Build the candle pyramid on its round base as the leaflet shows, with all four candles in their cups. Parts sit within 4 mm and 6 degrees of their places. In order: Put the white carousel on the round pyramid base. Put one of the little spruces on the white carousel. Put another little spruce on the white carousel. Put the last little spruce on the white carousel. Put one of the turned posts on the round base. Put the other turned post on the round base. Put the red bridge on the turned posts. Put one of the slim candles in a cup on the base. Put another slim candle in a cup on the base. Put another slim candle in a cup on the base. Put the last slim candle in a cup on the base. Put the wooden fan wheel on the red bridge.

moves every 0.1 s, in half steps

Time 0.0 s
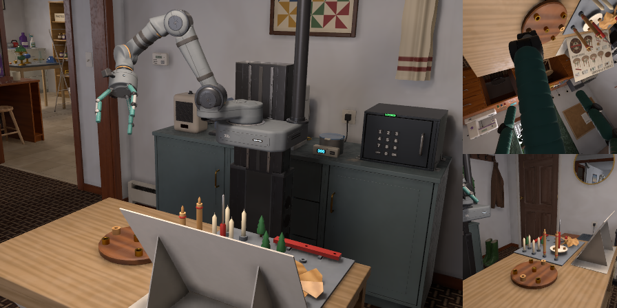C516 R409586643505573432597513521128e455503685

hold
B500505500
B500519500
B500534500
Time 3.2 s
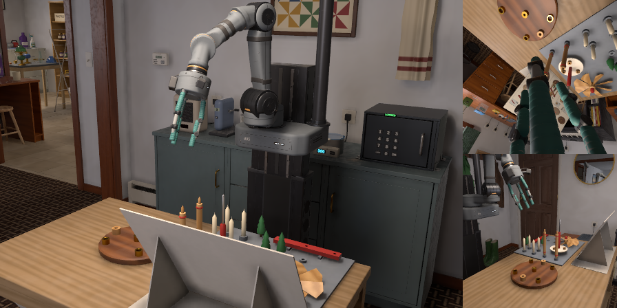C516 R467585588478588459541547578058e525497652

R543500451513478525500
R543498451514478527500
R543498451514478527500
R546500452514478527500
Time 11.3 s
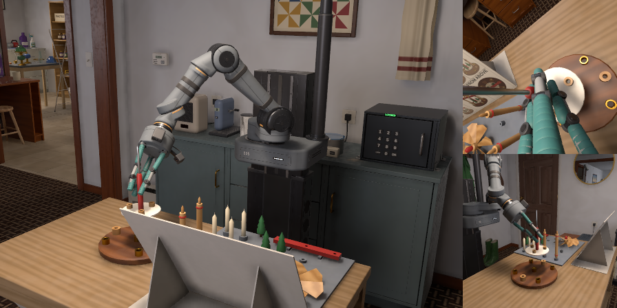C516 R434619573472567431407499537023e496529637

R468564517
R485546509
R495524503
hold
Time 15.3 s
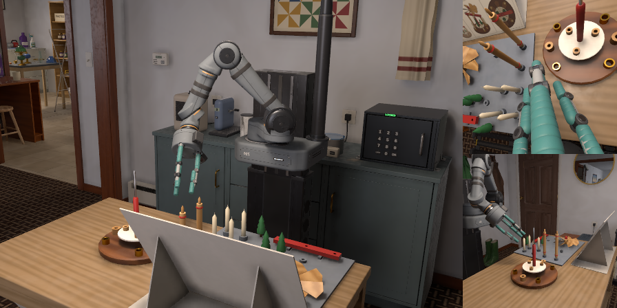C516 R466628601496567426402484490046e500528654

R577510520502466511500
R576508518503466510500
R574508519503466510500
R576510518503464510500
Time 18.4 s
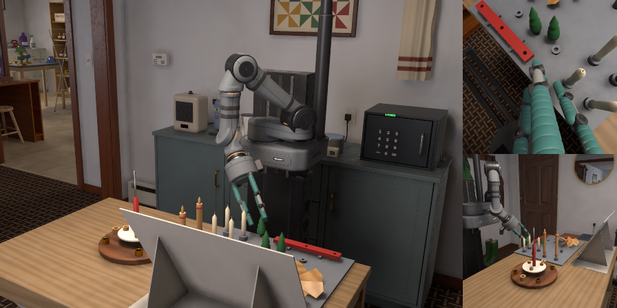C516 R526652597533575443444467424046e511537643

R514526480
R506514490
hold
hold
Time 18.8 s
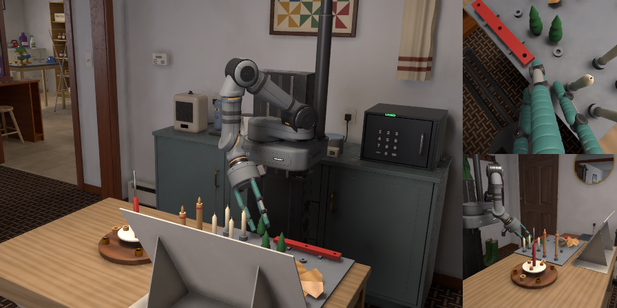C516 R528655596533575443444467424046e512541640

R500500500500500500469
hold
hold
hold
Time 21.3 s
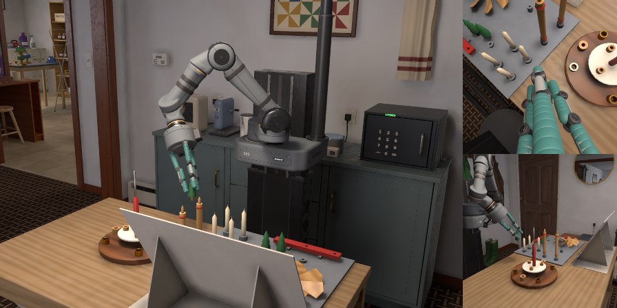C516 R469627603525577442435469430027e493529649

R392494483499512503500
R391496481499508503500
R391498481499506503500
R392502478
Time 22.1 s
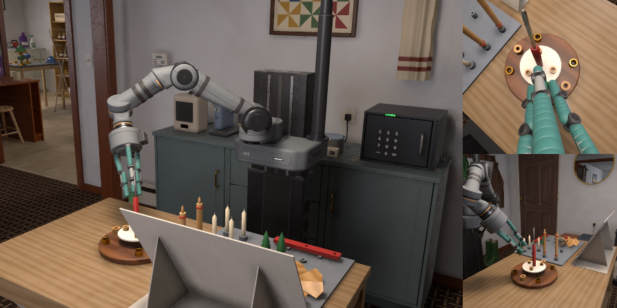C516 R427628594522578441431469434027e462546644

R474538441
R498538450
R509532464
R509518483
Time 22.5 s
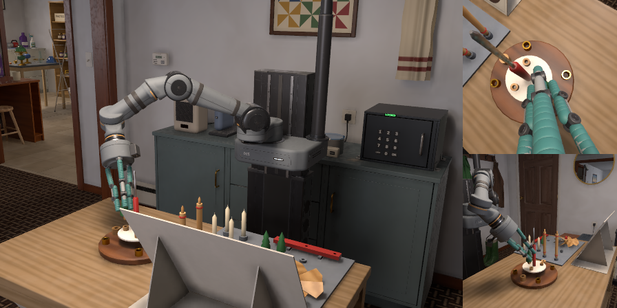C516 R423636582521578441431469435027e459553638

hold
hold
hold
hold
hold
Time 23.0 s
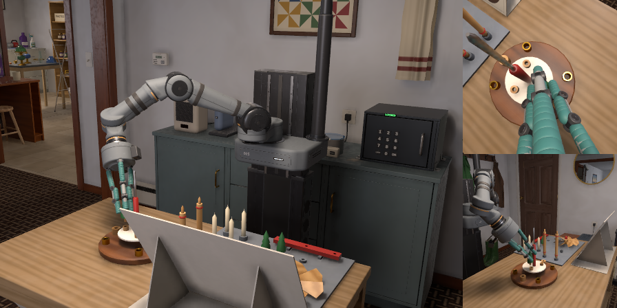C516 R423637582520578441431468435027e459553638

R502500499
hold
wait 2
R501506497
R500512493502502499500
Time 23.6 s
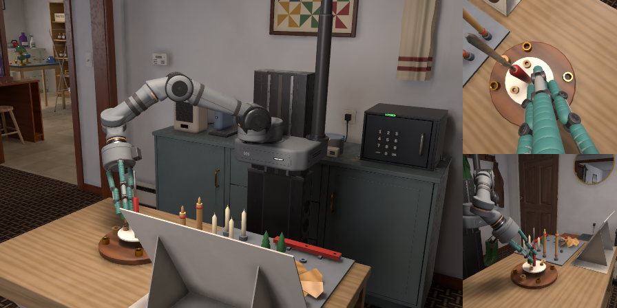C516 R423638581520578441431469435027e459553638

R500512493
R499510498
R498514501
R500518500
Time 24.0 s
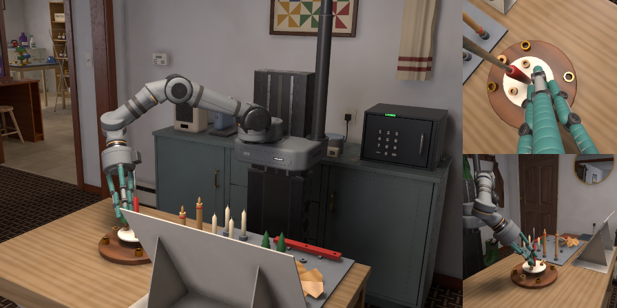C516 R423641581520578441430469435027e459555637

R500520500
R502518499
R500508500
R500502500
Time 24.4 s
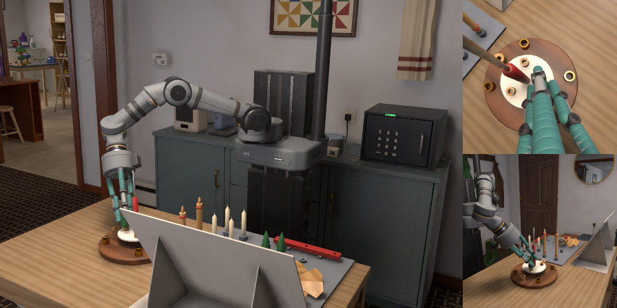C516 R423643581520578441431469435027e458557637

hold
hold
R500502500500498500513
hold
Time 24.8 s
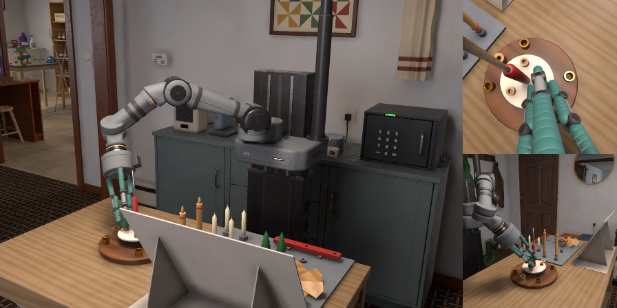C516 R423644581520579441431469435029e458557637

hold
hold
hold
hold
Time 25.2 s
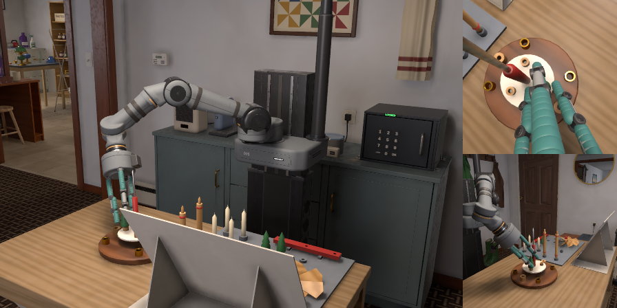C516 R423644581520579442431469434041e458557637

R497490506
R492474518
R491460531
R492452537
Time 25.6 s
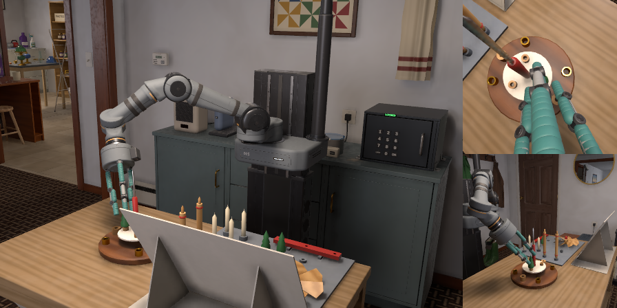C516 R422638585520579441431469435041e458553639

R506450538499500498504
R530448538e537458523
R559454533
R584462525500498500500
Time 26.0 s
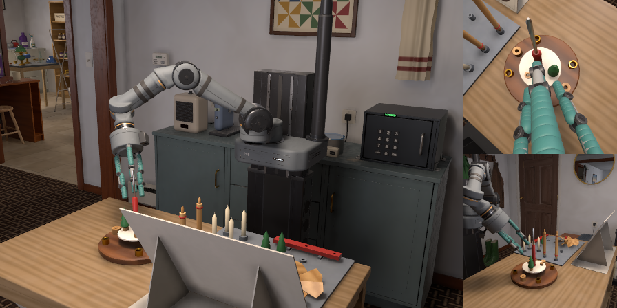C516 R430627593520578441431469435045e465544644

R600472515499494498500
R604482506499492498500
R606490498499492498500
R609496491501492497500
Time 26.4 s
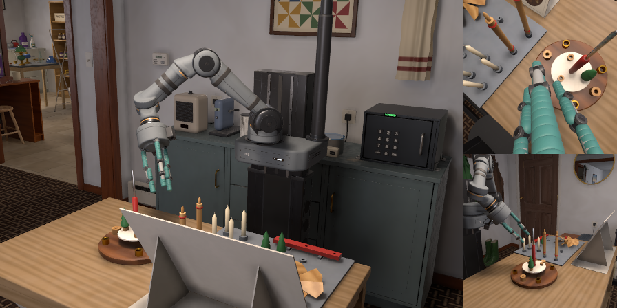C516 R449624594522577441433467433045e482534645

R608500487501492497500
R604502483499492498500
R603504481499492498500e566486489
R604506480499492498500
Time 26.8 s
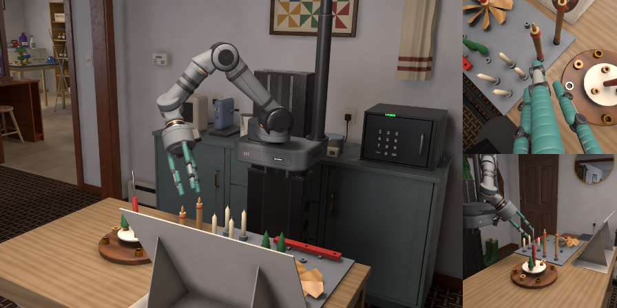C516 R472624591525577441436467430045e497528643

R607508481499492498500
R604510483499492498500
R601514482499492498500
R602518479499492498500
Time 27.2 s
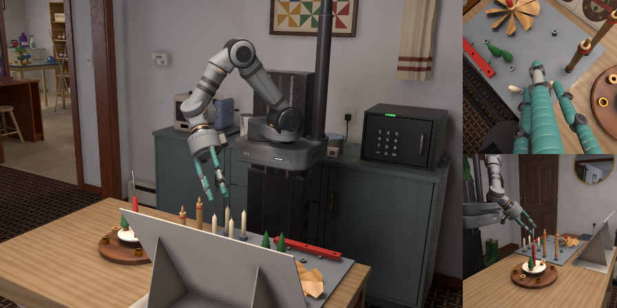C516 R494626586529576441440467427044e509525641

R601526478499492498500
R594536475e541514483
R586546472500494500500e532526476
R577552473e526528473
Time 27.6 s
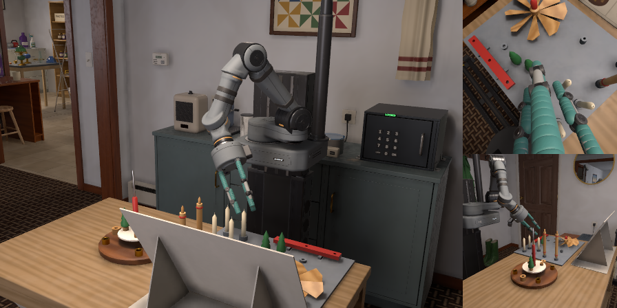C516 R517636580533575442444466424045e518528637

R559550474
R539540479
R520524486500500500500
R506510494
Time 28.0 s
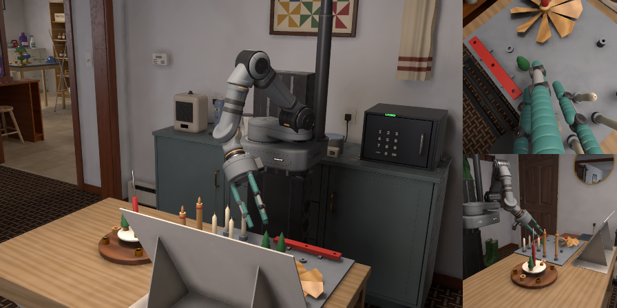C516 R524643576533575443444467424045e520534632

hold
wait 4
R498498501
hold
hold
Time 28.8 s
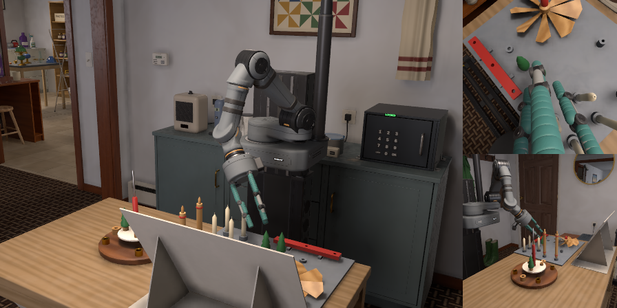C516 R524643576533575443444467424045e520534632

hold
R508518486
R516534472
R519542465
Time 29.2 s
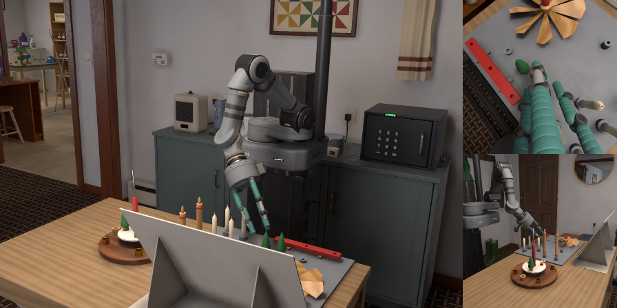C516 R526646573533575443444467424045e520537629

R517542466500500500500
R514536473
R512526481
R506514490
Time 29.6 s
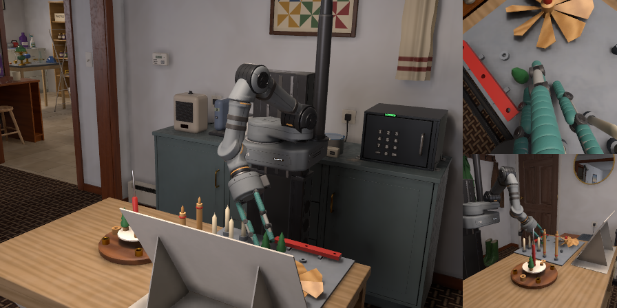C516 R529655567534575443444467424045e520544623

R502504496
hold
R500498500500500500470
hold
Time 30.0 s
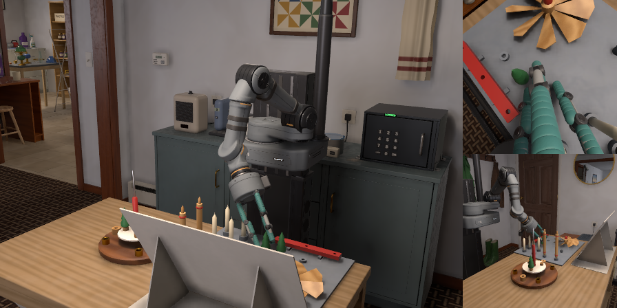C516 R529655566533575443444467424043e520544623

R500500500
hold
hold
hold
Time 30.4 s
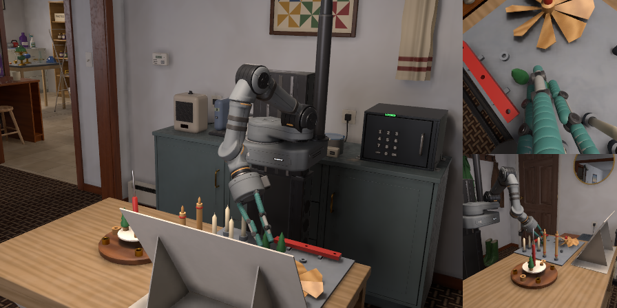C516 R529655567533575443444467424028e520544623

hold
hold
hold
hold
R498476501
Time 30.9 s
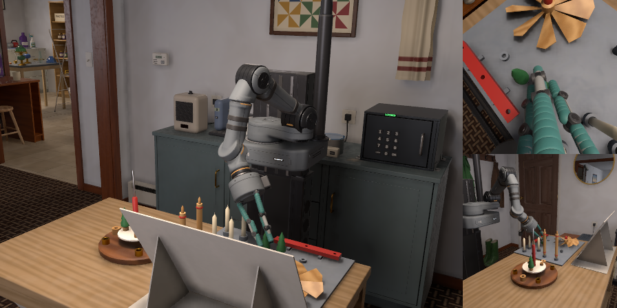C516 R529655567533575443444467424027e520544623

R495450503500502500500
R481428507500506500500e517444529
R462416511500510500500
R443418517501514497500
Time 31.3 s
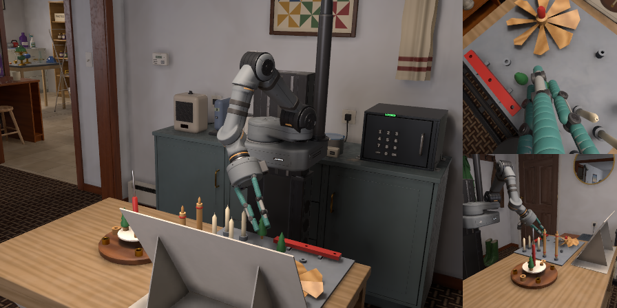C516 R526643567531575441442466426027e524532629

R432428519501518497500
R423438520501522497500
R415446522500522500500
R409462523500522500500e483488531
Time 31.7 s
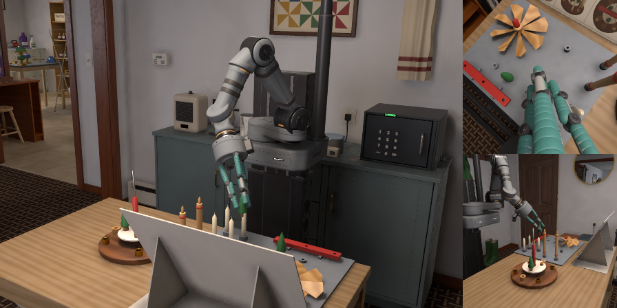C516 R509626573521575437430467437027e523523637

R402480523500522500500
R401498521500524500500
R396510517500524500500
R397518514500524500500
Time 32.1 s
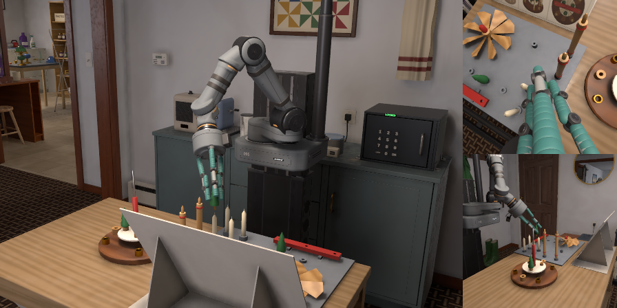C516 R488624578510575435420467450027e515524640

R399520513501524502500
R399522513501524502500
R399522513501524502500
R399524513500524500500e452528501
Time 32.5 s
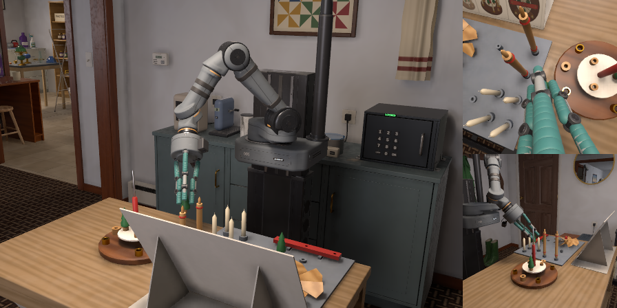C516 R466629581499575434413467464027e503528640

R399526513500522500500e452532501
R403526513501520502500
R409524512501516502500
R429522510
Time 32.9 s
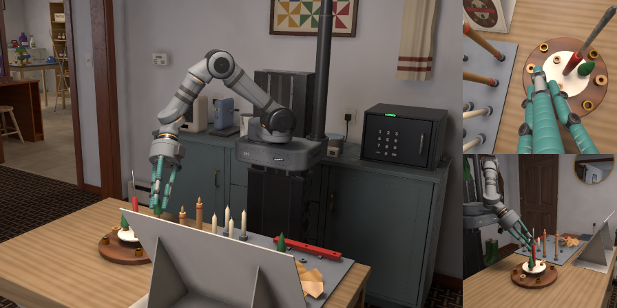C516 R445635584490576436408468476027e491535640

R453518507499504503500
R479508503
hold
hold
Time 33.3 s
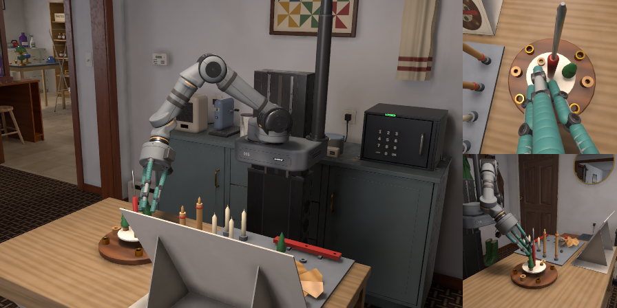C516 R439637585488575435408467478027e487538641

hold
R498510501500500496500
R498520501499500494500
R498522501
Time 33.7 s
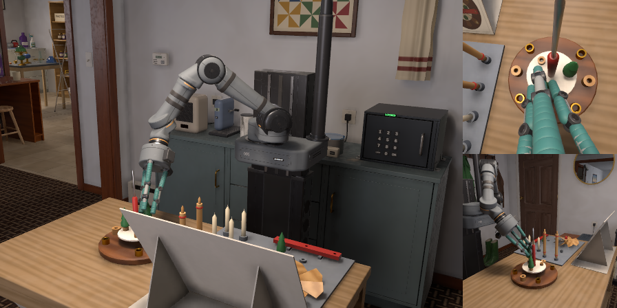C516 R439639585490576435407469478027e485539640

R498520501500498500500
R499516503500494500500
R499512503500490500500
R496508505500480500500
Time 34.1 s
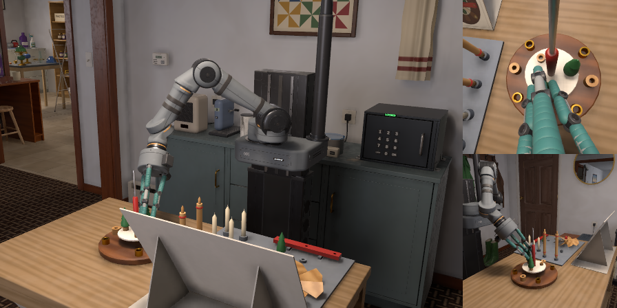C516 R438643585493575435408469474027e482542640

R494504506498472501500
R491502508500468500500
R491500508500468500500
R492498507500468500500
